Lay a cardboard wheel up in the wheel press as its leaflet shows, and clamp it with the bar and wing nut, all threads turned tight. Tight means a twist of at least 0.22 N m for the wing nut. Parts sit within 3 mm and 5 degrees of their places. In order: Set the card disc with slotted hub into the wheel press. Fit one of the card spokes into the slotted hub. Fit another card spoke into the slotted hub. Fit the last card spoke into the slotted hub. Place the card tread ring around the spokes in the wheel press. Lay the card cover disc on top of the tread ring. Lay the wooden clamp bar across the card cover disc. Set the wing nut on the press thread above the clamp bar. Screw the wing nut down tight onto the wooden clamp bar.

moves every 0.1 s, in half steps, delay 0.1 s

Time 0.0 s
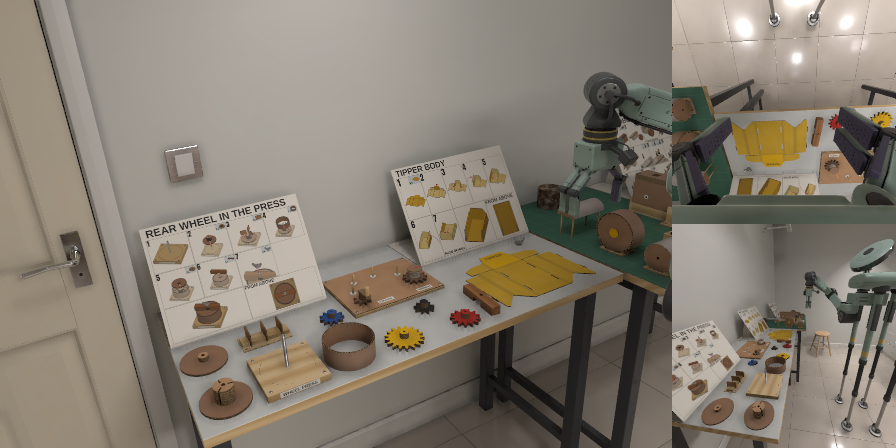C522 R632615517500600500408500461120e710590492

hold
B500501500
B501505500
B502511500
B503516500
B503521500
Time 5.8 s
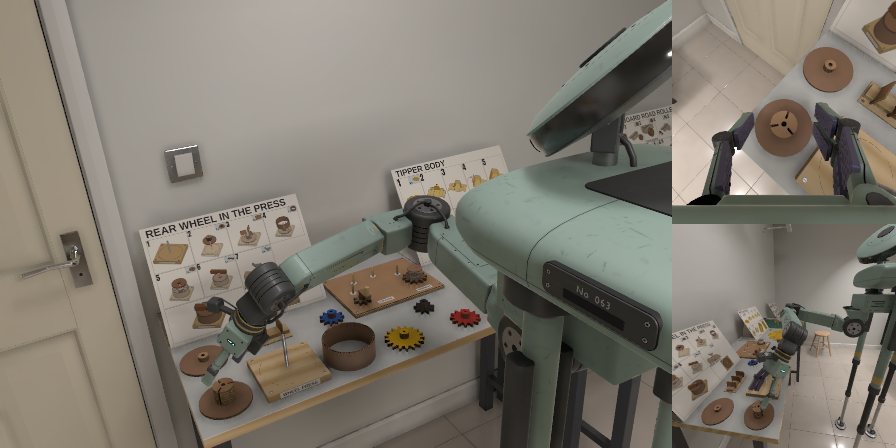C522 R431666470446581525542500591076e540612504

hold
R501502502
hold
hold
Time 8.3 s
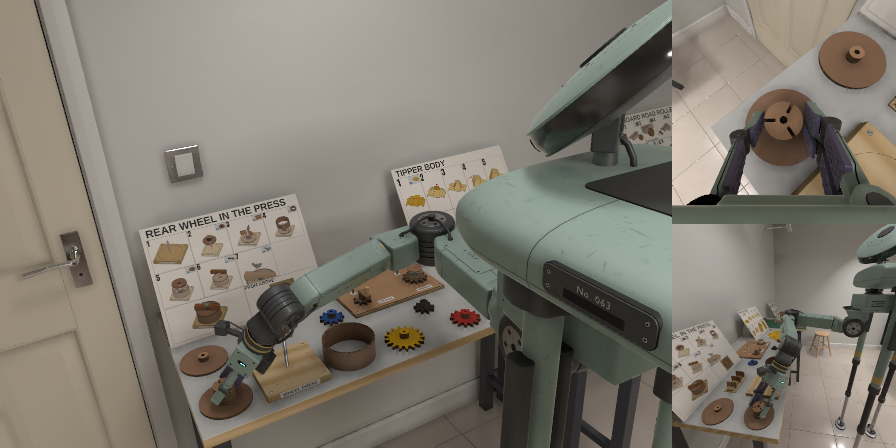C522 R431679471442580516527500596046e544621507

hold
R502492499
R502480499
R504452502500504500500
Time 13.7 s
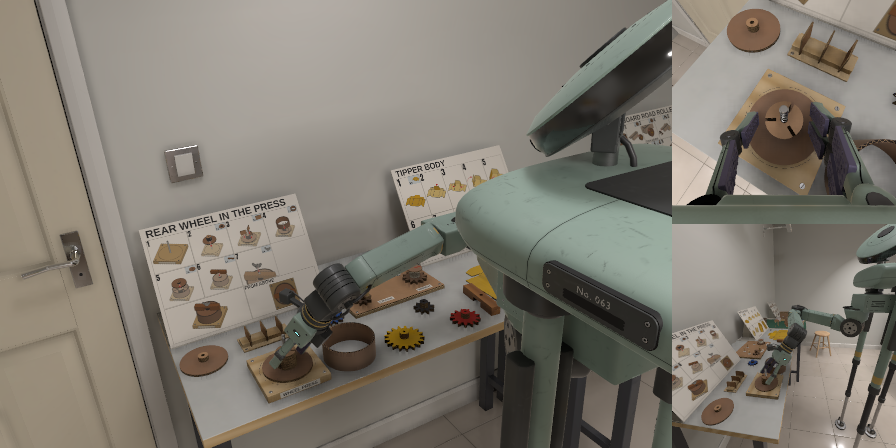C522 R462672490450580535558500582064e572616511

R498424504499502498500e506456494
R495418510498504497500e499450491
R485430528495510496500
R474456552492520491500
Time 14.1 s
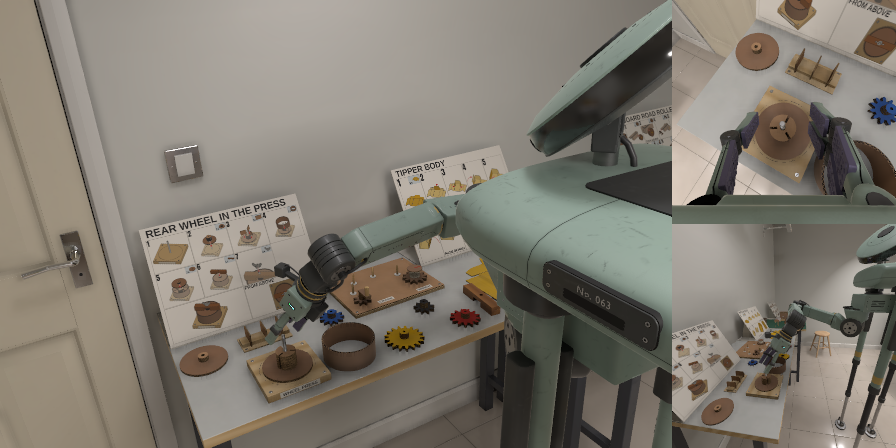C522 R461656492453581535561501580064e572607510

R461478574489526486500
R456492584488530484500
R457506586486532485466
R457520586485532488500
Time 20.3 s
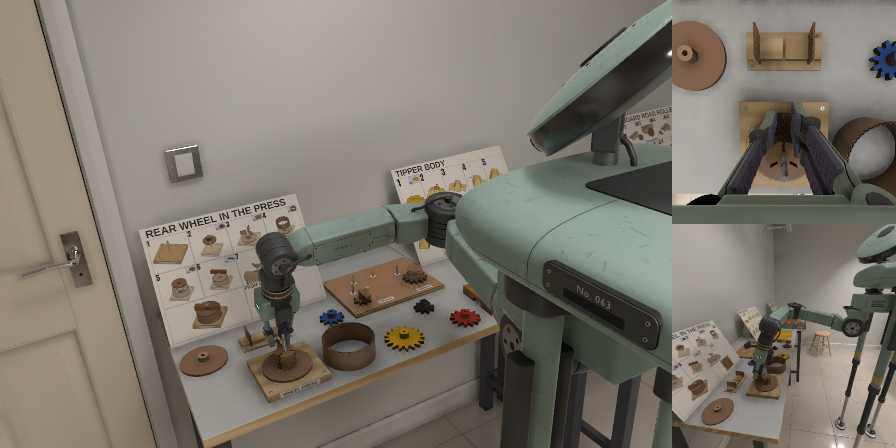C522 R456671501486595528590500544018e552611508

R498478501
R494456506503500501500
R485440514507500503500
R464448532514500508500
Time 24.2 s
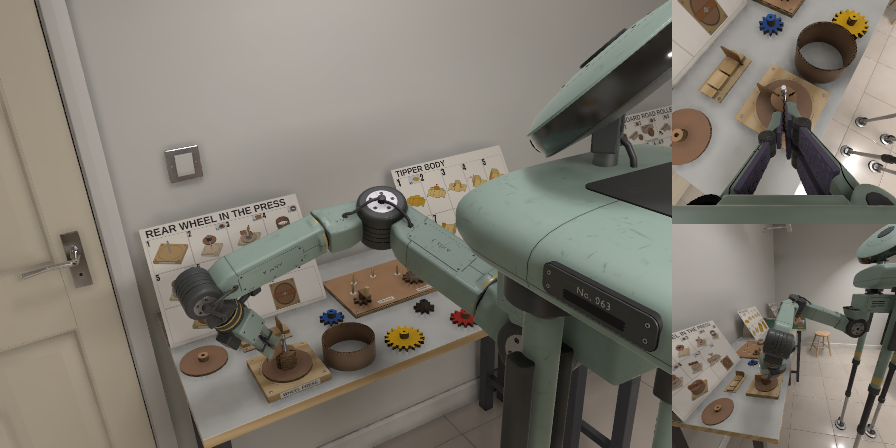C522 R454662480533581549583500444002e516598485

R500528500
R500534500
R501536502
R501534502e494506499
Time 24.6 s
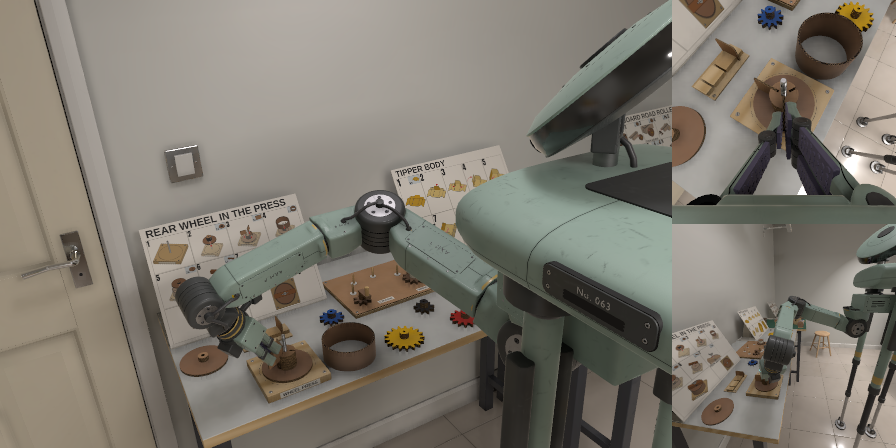C522 R454667480533580549583500444002e516601486

R501522502e498488494
R500512500e496484490
R500504500
hold
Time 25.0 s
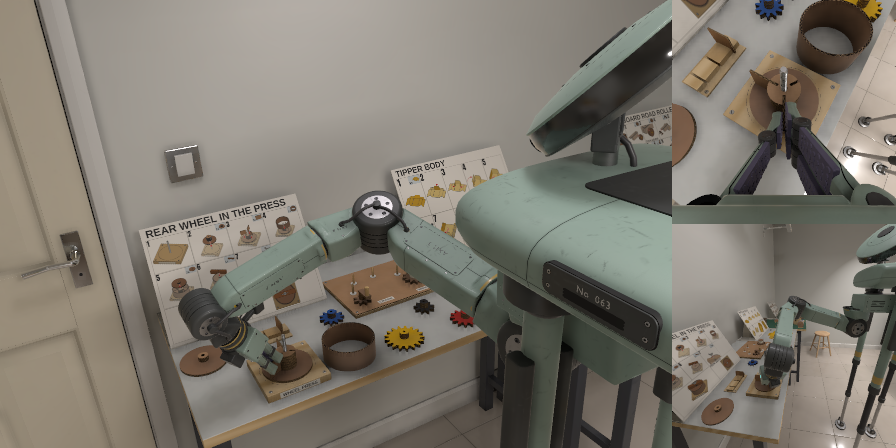C522 R455672481533580550583500444002e515600485

hold
hold
R500502500500500500512
R500500500
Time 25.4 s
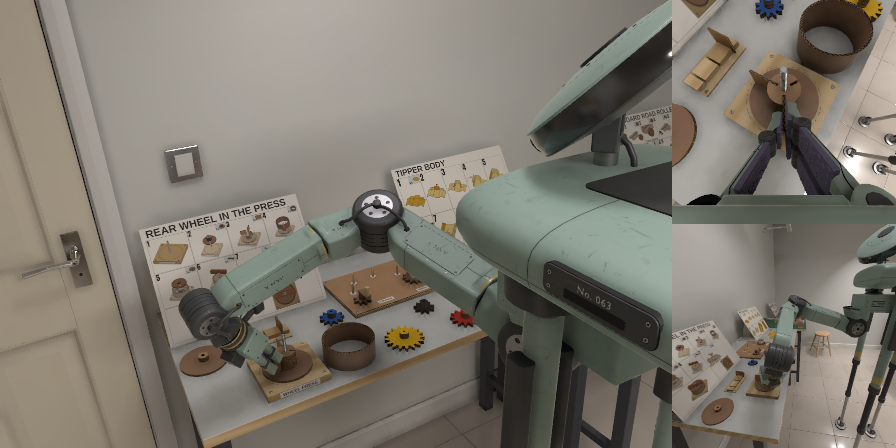C522 R455672481533581549583500444005e515600485

R500492500
R500482500
R501458502
R500436507500496500500
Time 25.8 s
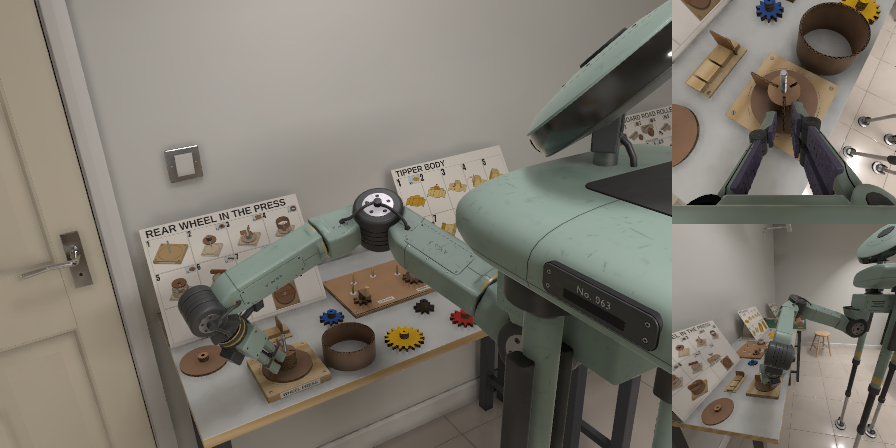C522 R455670481533581549583500444018e515599485

R501428523500484500500
R500438545500470500500
R502454570500456500500
R502468586499446498500e573486544
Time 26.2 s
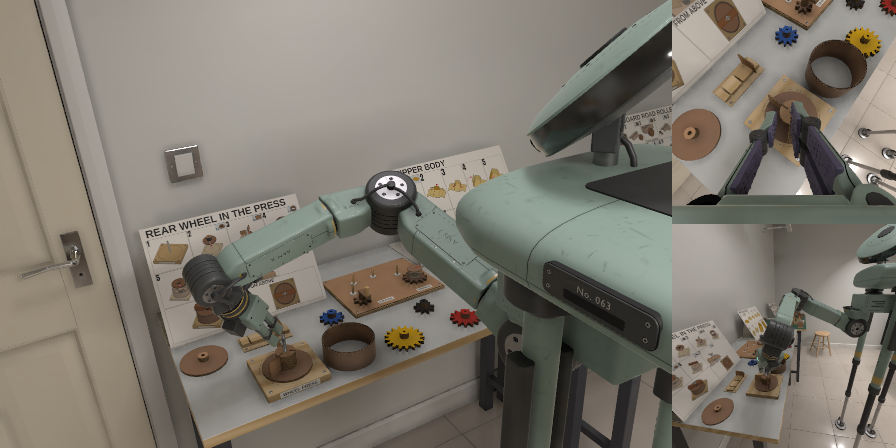C522 R454656487525581554591501458018e521591485

R501486592500442500500e581512558
R500500594500438500500e587536566
R500522590500440500500e586546562
R500540590500442500500e588562561
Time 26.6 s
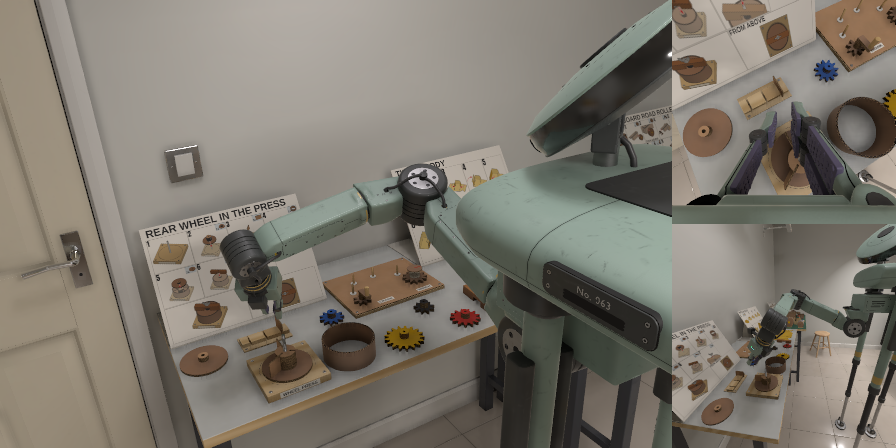C522 R455654506501581559600500499018e537592496

R499552581501446502500e581564550
R500558578501448502500
R501562558501460502500
R501566535500474500500
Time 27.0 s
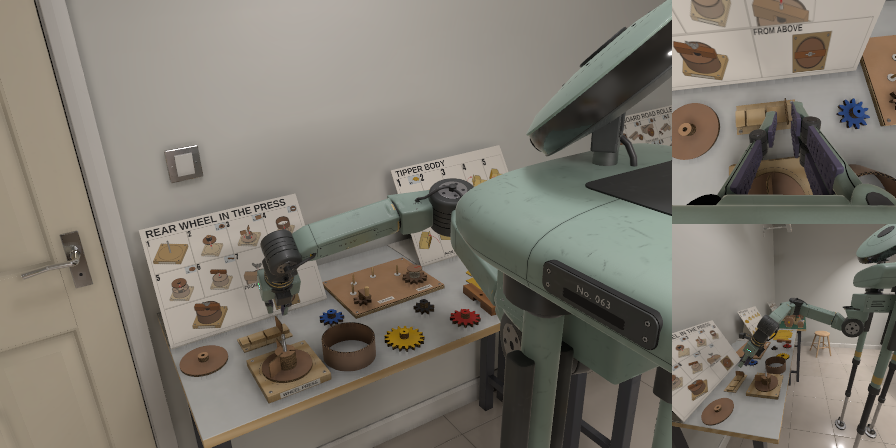C522 R455666525477581555592500538018e557606508

R500562514500486500500
R500550504500496500482
R500532500
R500516500
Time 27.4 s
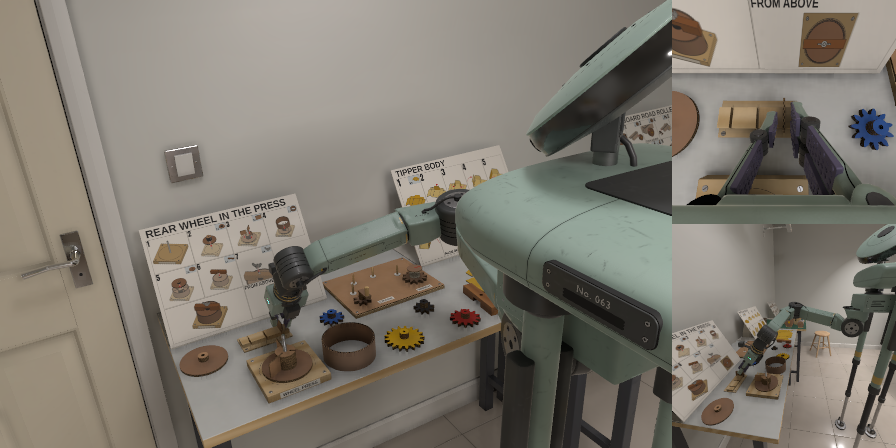C522 R455676526474581553590500544014e559611509

hold
hold
hold
R502492499
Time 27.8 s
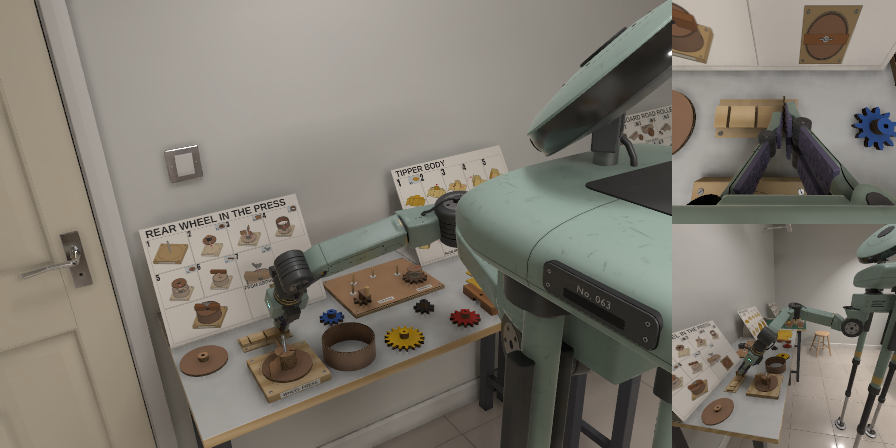C522 R455677526474581553590500544002e559612509

R501480494500496500500
R509460480500482500500
R519446462500468500500
R531440440500452500500
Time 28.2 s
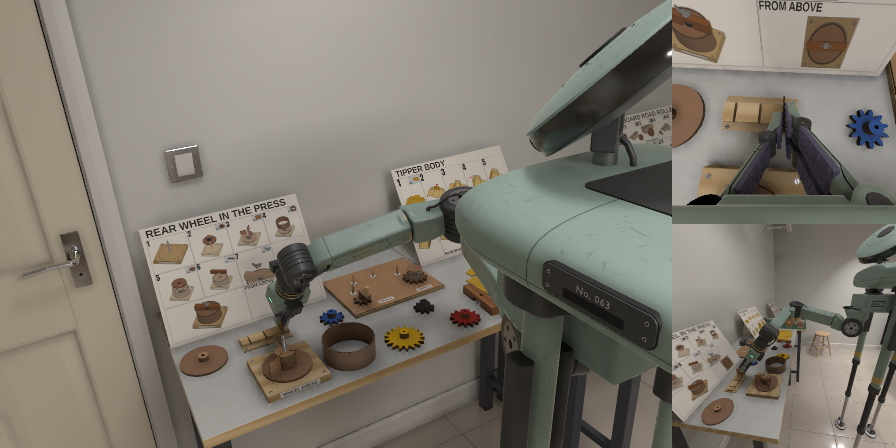C522 R456672524470581551586500551002e561610509

R539444426500440500500
R540458421500434500500
R540466418498430501500
R540480418497432499500
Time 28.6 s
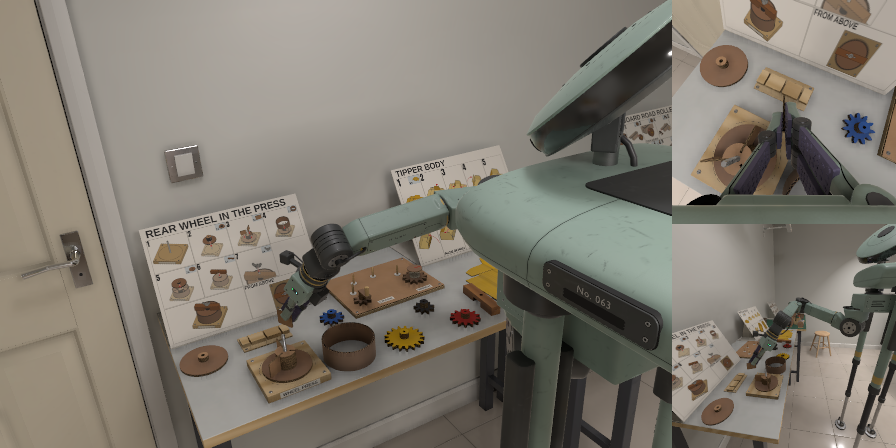C522 R465660506449580531552499585002e584605508

R540490418497432499500
R535504428500440500500
R526510444500454500500
R515514464498472501500
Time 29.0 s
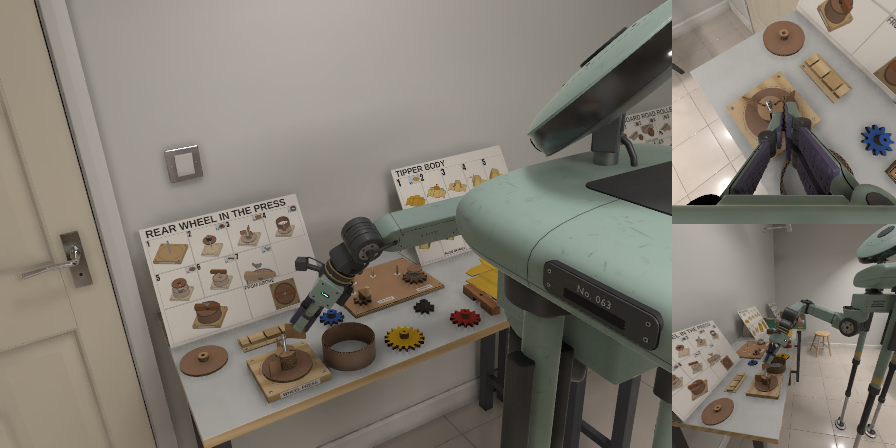C522 R472660493441580510516499599002e595609507

R507512484497486499500
hold
hold
hold
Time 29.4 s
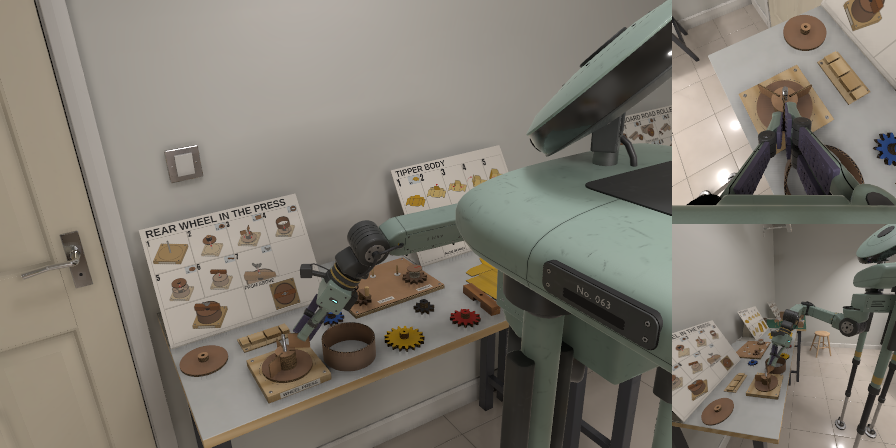C522 R473661489441581503506500600002e598613507

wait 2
R501502502
R501506502
R501512502
R502518499
R500528500
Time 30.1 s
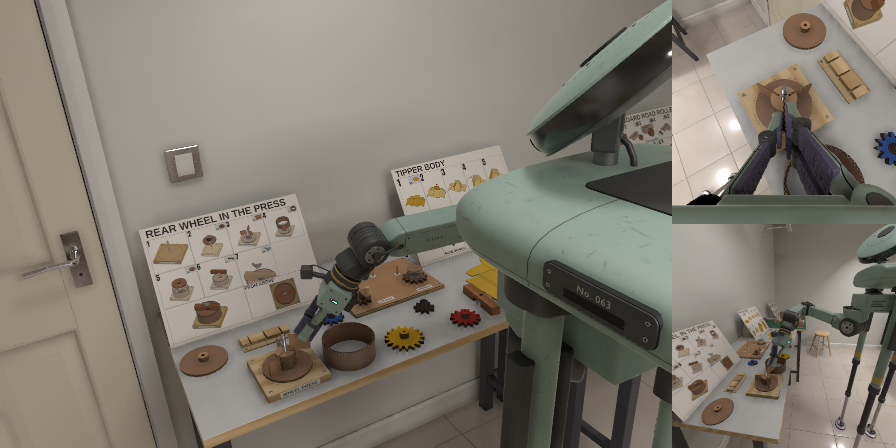C522 R473663490441581504506500600002e598613507

R500534500
R497536499
R497532499
R497522499
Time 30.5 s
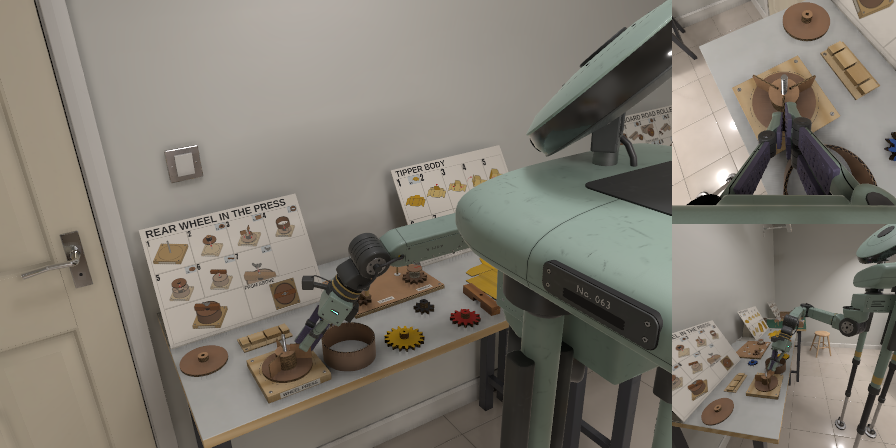C522 R473669490441581503506500600002e598617508

R500512500
hold
R500502500
hold
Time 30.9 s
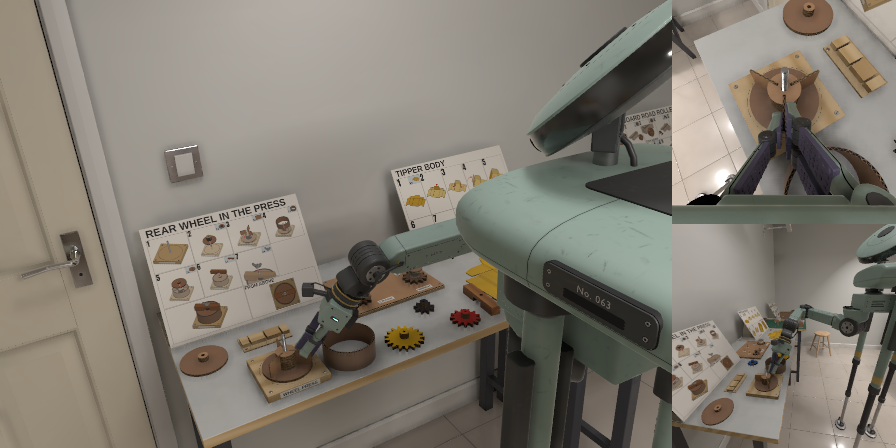C522 R473672490441581504506500600002e597618508

hold
hold
R500502500500498500512
hold
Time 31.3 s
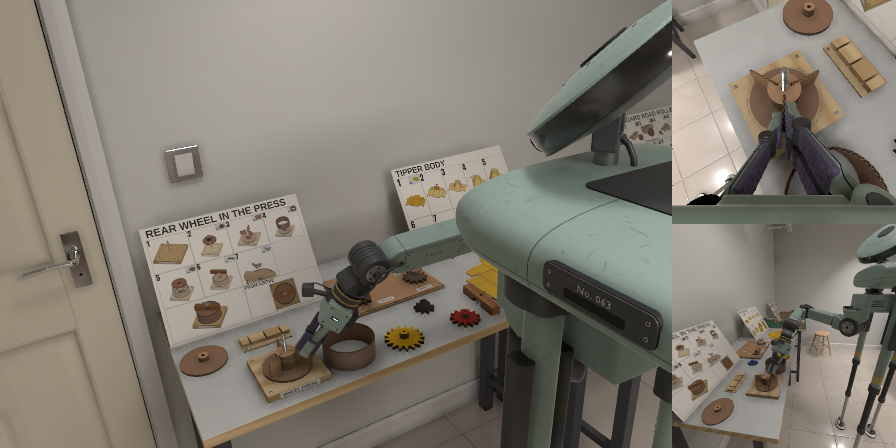C522 R473672490441581504507500600002e597618508

hold
R500498500
R500494500
R500486500
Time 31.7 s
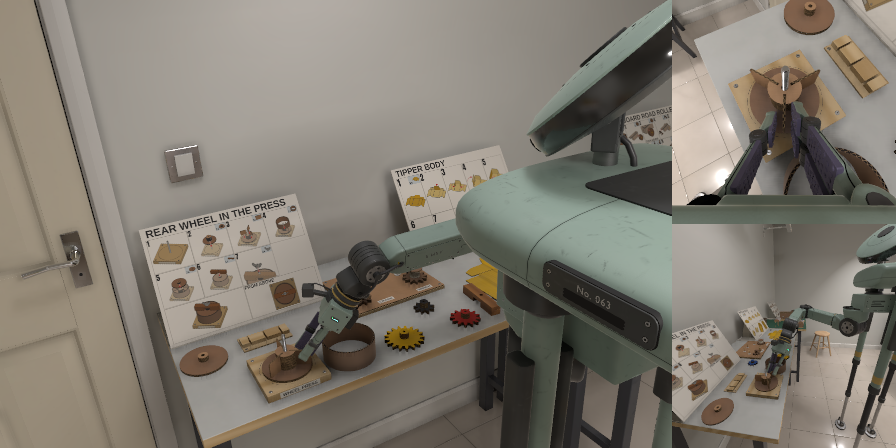C522 R473672490441581503506500600018e597618508

R501470502500502500500
R502444503
R515434512500508500512
R535444530500518500500
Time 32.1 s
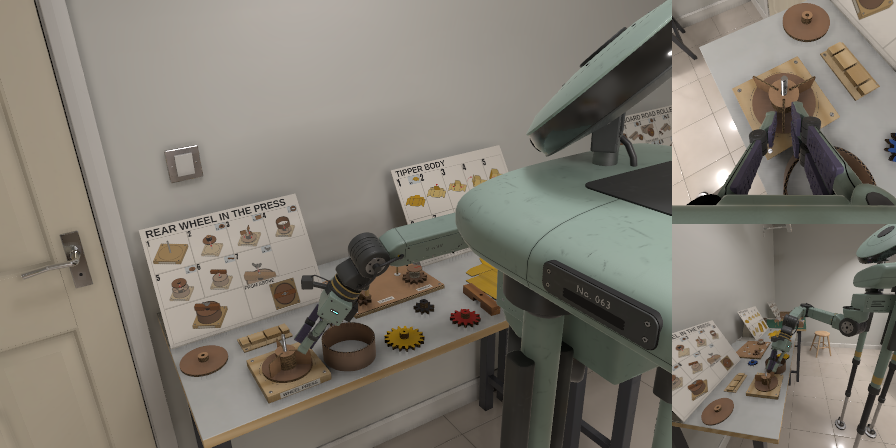C522 R473664490441581504507500600018e599613507

R559470548501530497500
R574494562499536498500
R585510572499542498500
R584518570499542498500
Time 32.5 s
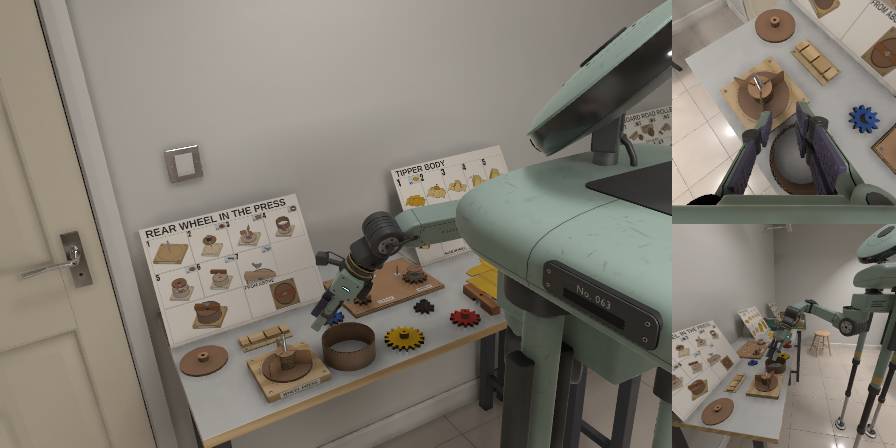C522 R484659499443581515525500597030e609610503

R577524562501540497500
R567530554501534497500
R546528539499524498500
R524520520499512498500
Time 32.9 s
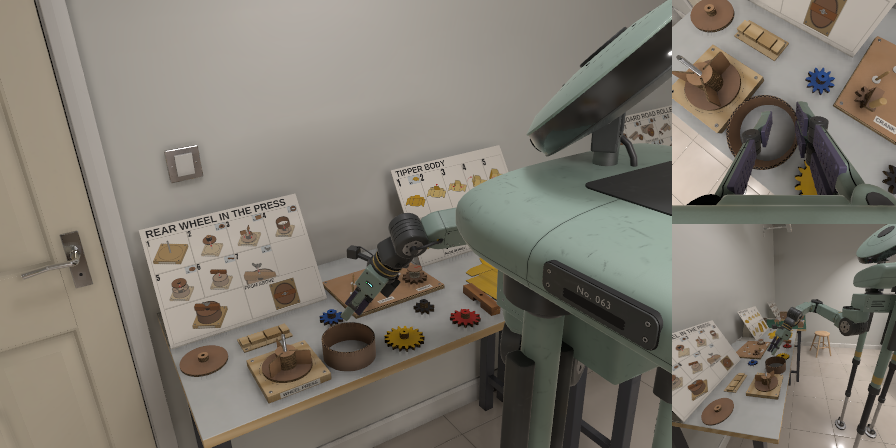C522 R502664513451582530553500585030e623611495

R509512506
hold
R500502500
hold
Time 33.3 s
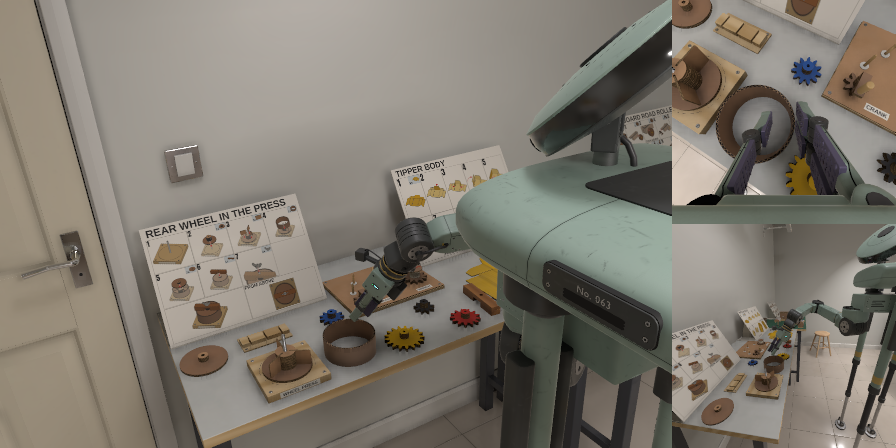C522 R504666515452582532556500583030e623611495

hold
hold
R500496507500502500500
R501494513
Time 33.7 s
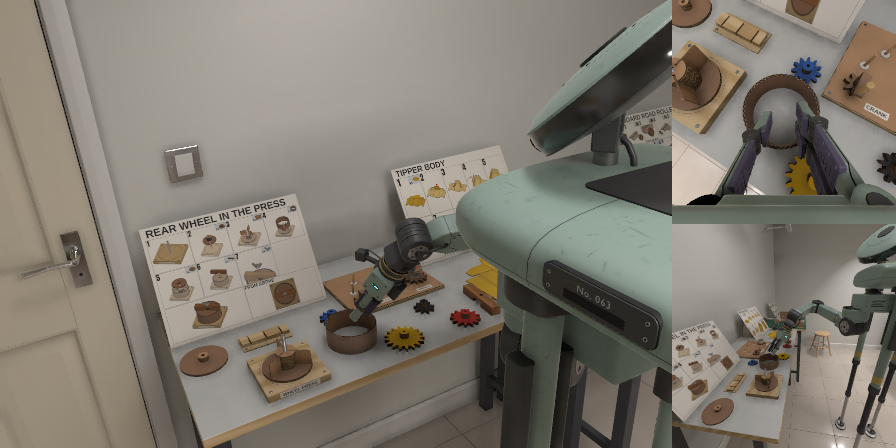C522 R504666515453582532556500583030e623611495

R502496522
R504498528
R504502521
R503506512
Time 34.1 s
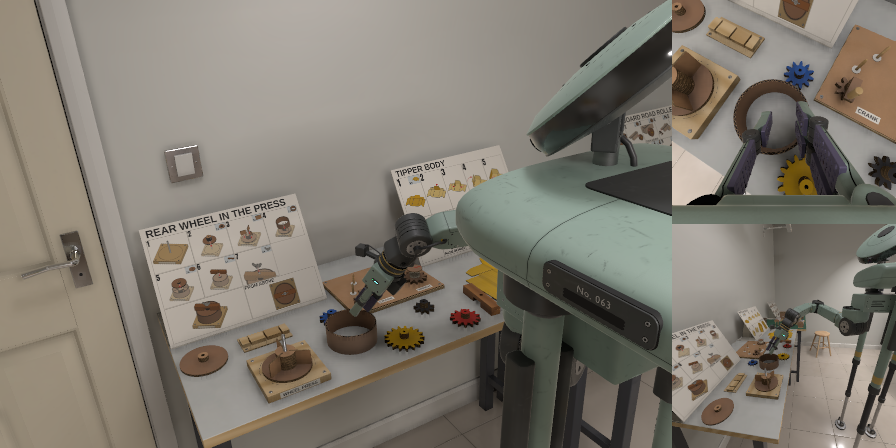C522 R504665520453582532556500583030e623611495

hold
hold
hold
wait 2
R500498504
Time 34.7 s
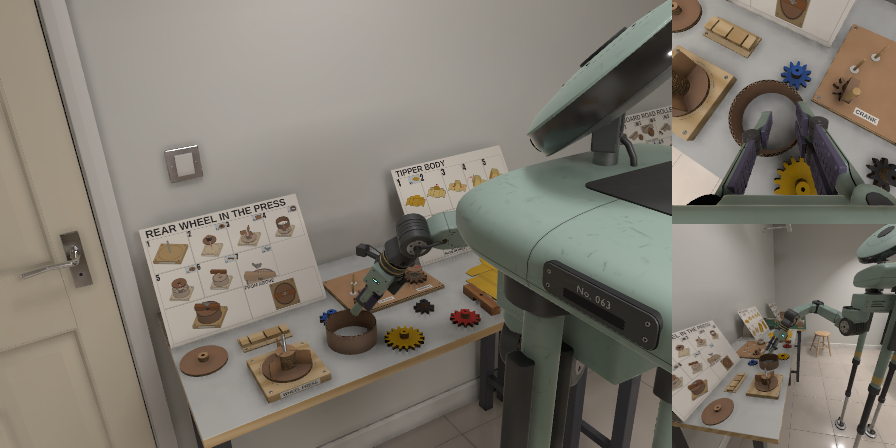C522 R505666521453582532556500583030e624612495

R501496509
R503494524
R505492537e503496498
R506496539501500502500e505500497
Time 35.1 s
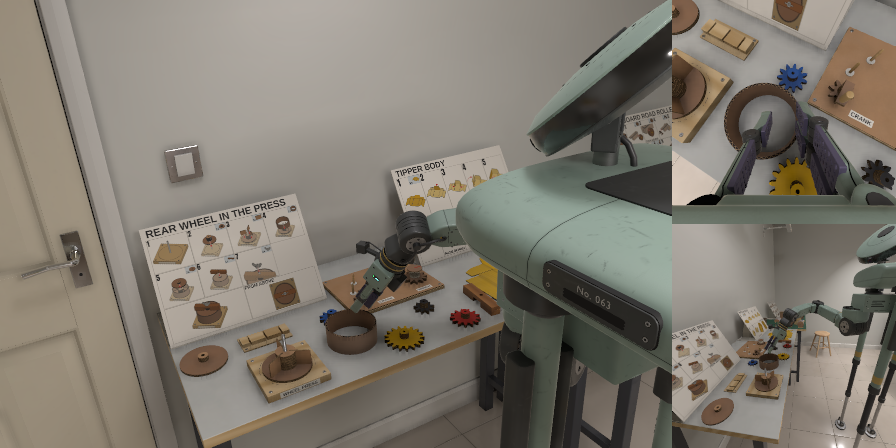C522 R505665524453582532556500583030e624612495

R503504531
R503508519
R501506509
hold
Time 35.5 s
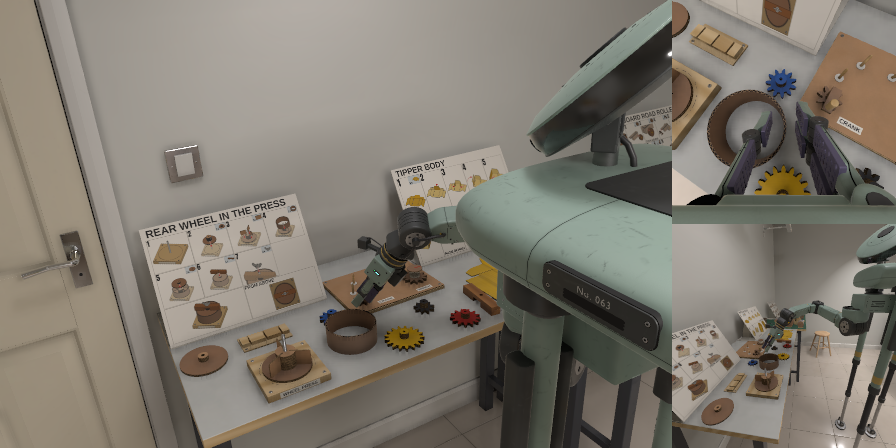C522 R506666530452582532556500583030e624613495

hold
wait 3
R500506500500500500490
R500514500
R500526500
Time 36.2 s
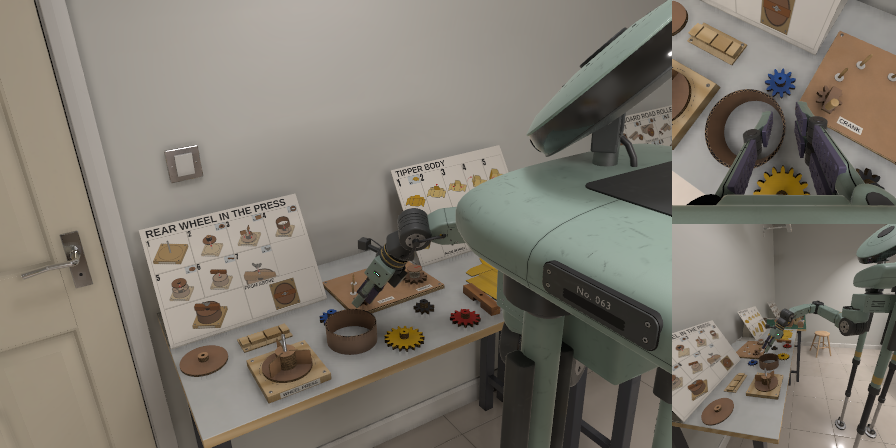C522 R506667530452582533556500583026e624613495

R500534500
R499526498
R499516498
R500508500
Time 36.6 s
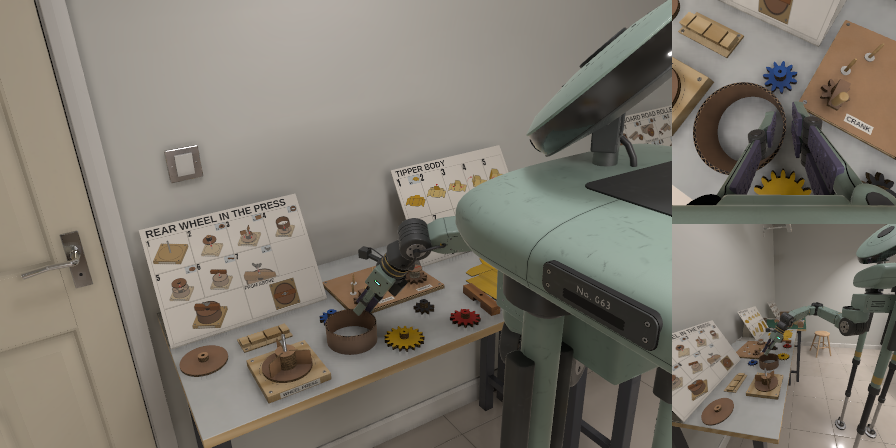C522 R506672529452582532556500583020e624616495

hold
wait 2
R500502500
R500508500
R500518500
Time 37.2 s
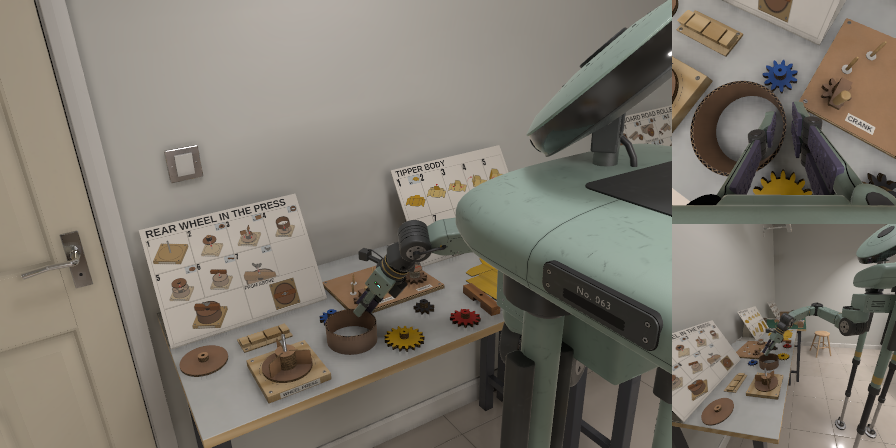C522 R506673530452582533556500583020e624617495

R500524500500500500480
R500520500
R500512500
R501506502
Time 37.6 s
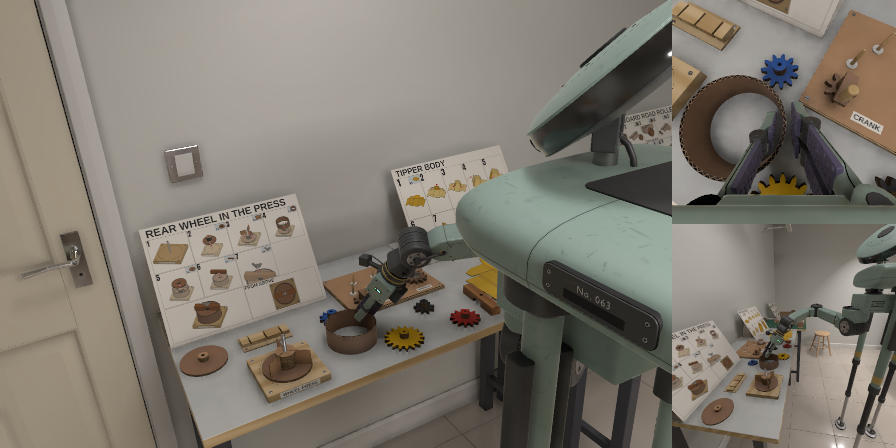C522 R506677530452582532556500583015e624619496

hold
hold
R500492500
R499478498
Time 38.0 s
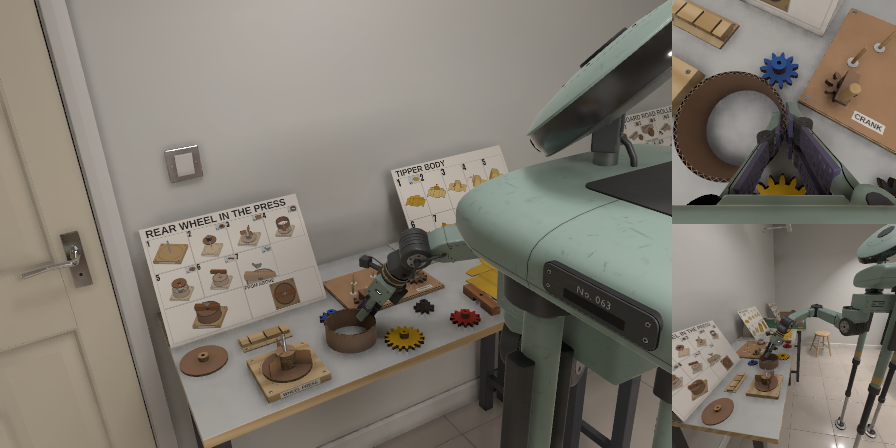C522 R506678530452582533556500583005e624619496

R490452492
R478430483
R459420469
R442424456502500499500
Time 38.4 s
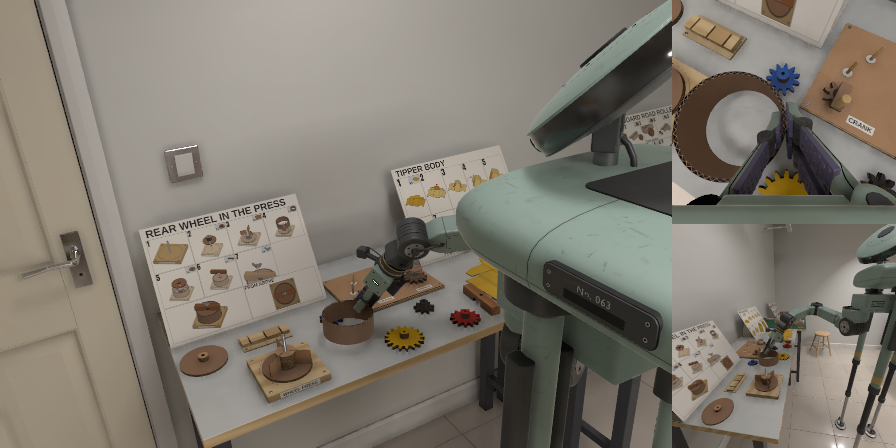C522 R503667527452582533556500583004e620612497

R432430448
R427434444502500499500
R423454442
R419478440502500499500
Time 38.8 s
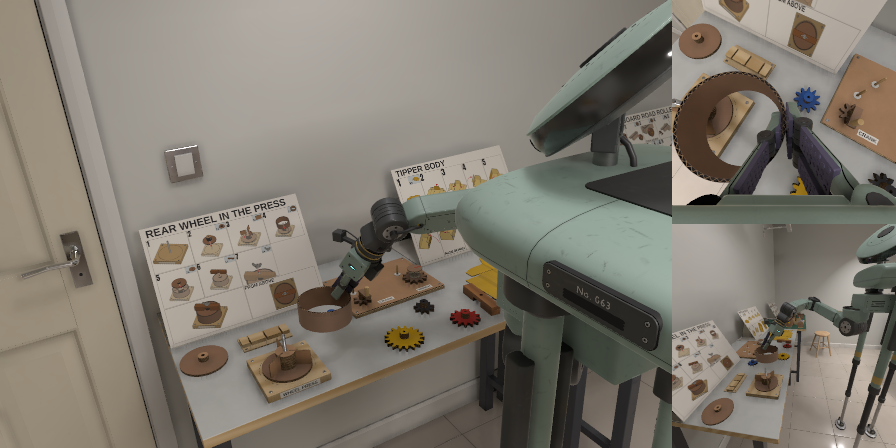C522 R490654518453582533556499583004e610604500

R418500438e404490527
R422514440e403518530
R443534458501500502500
R466548476
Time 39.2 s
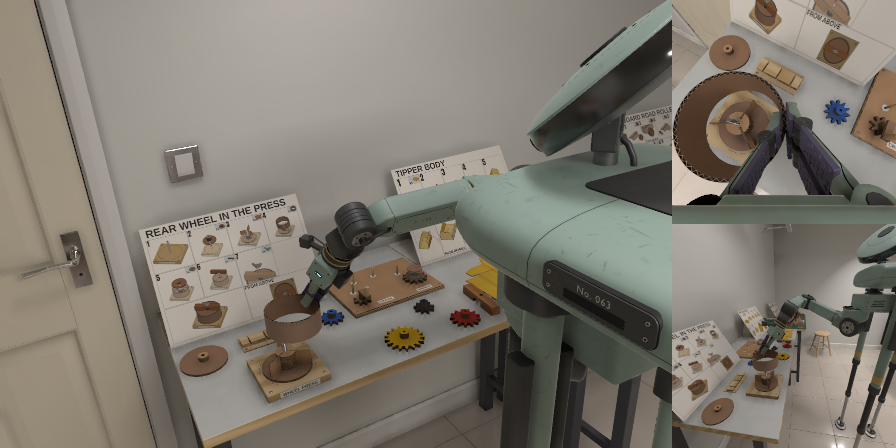C522 R474652505454582534556497582004e590601506

R489542490
R498526497500500500500
R500512500
hold
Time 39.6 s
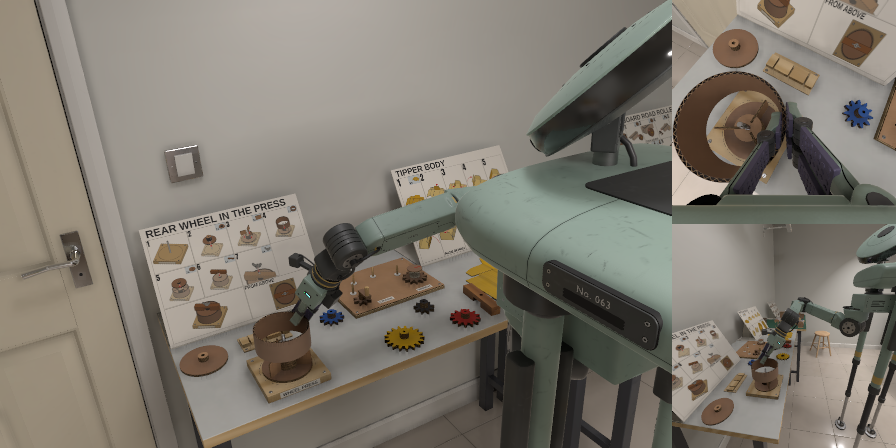C522 R469660502453581535557497582004e584605508

hold
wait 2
R502500499500502500500
R503502498500504500500
R505504497500506500500
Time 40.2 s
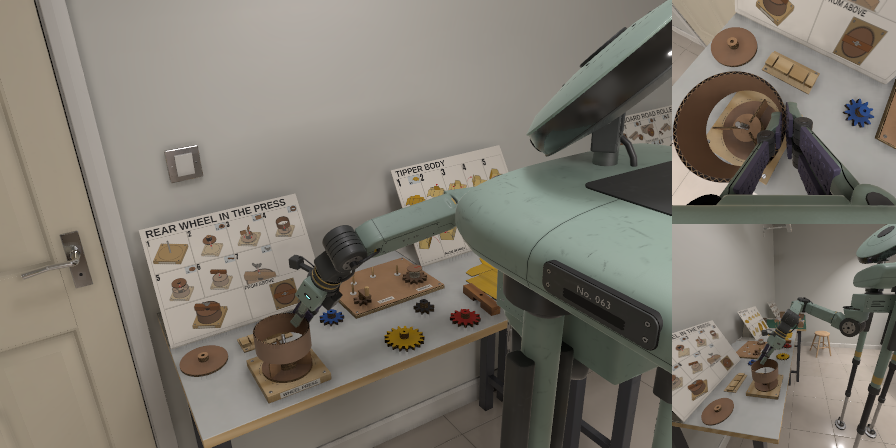C522 R470661502454581535558497582004e584605508

R505508497500508500500
R503516498
R502524499
R503534501
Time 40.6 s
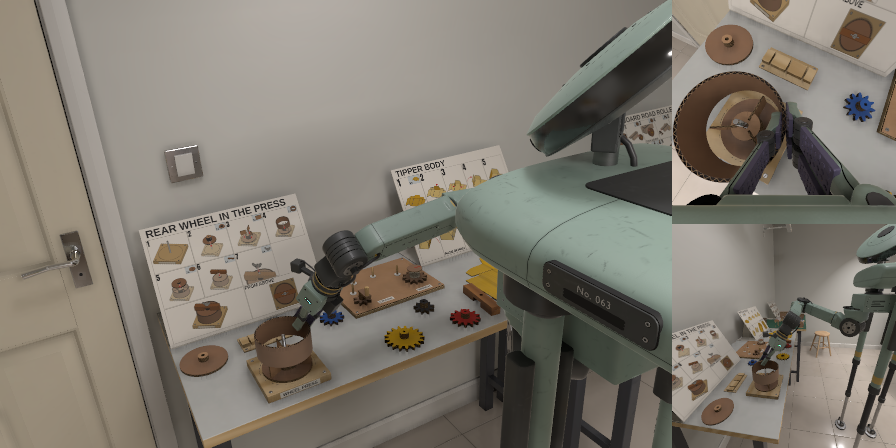C522 R470663501455581537561497580004e583605508

R500540500
R500540500
R500534500
R500524500
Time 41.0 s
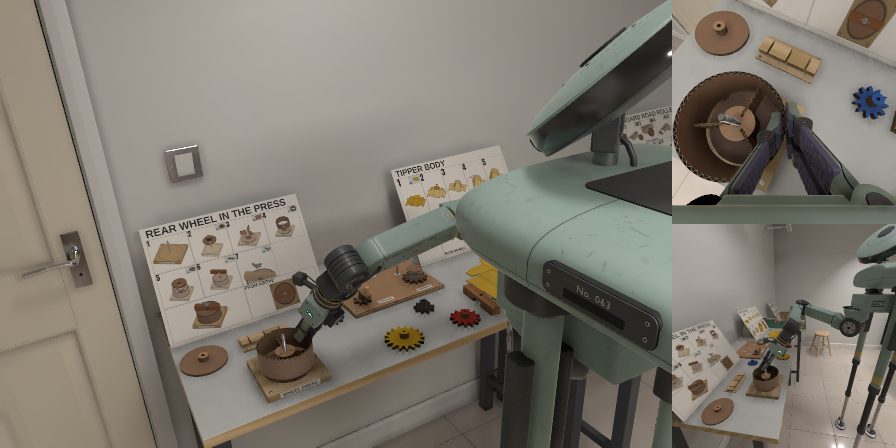C522 R471671502455581537561497579004e582609509

R499514498
hold
hold
R500502500500500500514
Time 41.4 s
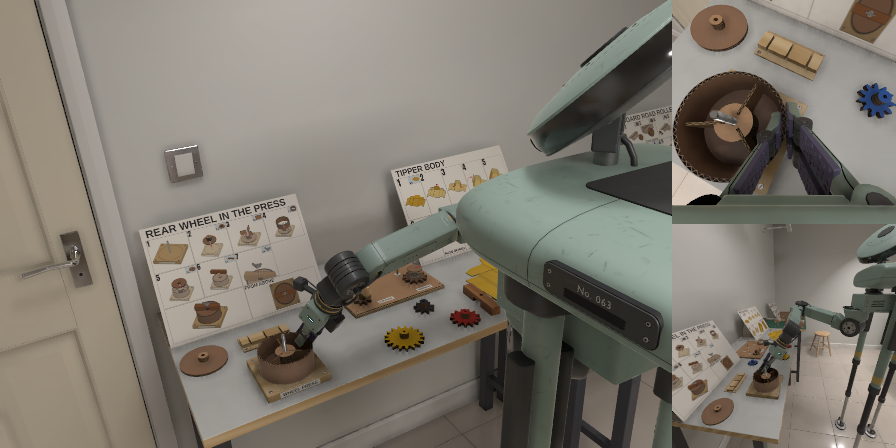C522 R470673502455581537561497580004e582611510

R500500500
R500492500
R502480499
R500454500
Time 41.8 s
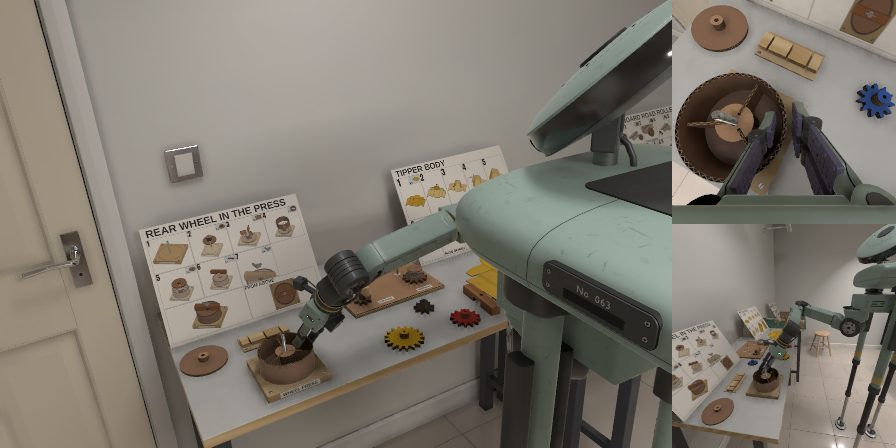C522 R471672501455581537561497580020e582610510

R496430500500500500530
R481426503499500498500
R463436505498498497500
R432462505495496496500
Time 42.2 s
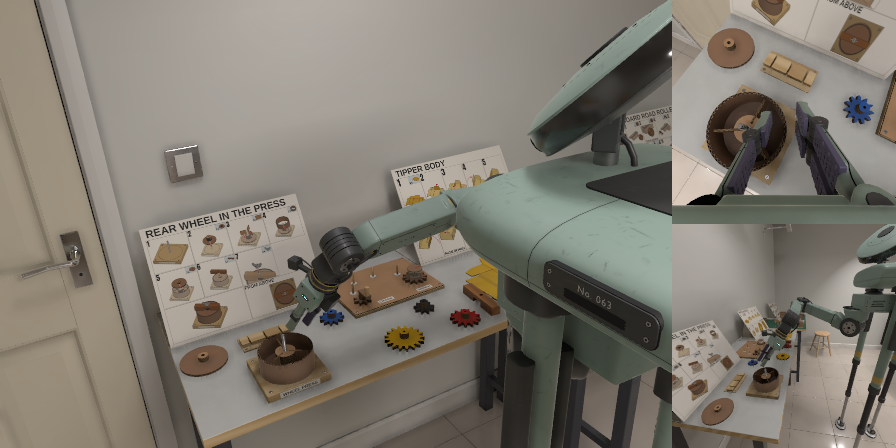C522 R468659502456582537560497580034e582605508

R410482507494494494500
R401498508493492493500
R397502508493492493500
R397512508493494493500
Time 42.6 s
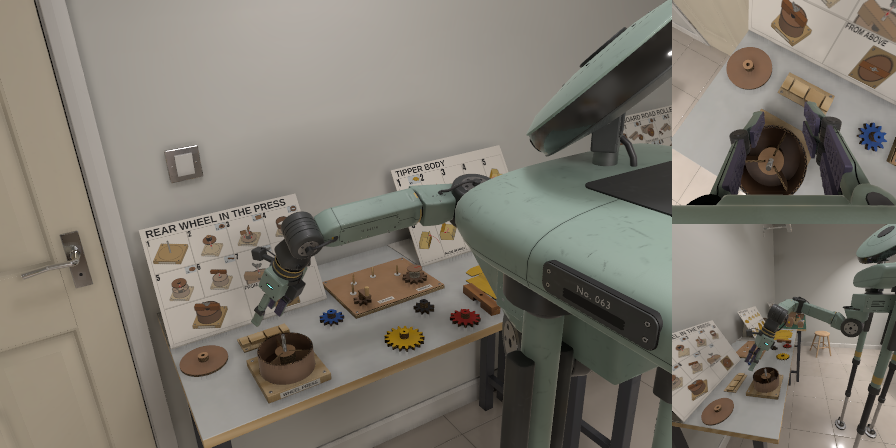C522 R447656503459586530556498583050e560604508

R398520507494494494500
R399532509494492494500
R405538510494492494500
R407544509496494493500
